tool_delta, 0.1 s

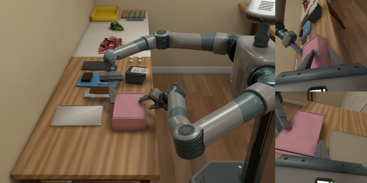R -141 826 1300, 6 71 -70, -100 0 -9, 0. L 41 821 1271, -50 58 65, 76 65 0, 62. Base. Camera 1708, 0 51 86, 100 1 0

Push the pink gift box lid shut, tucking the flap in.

R500500500500500500501 L499503502499499499499 B500500500
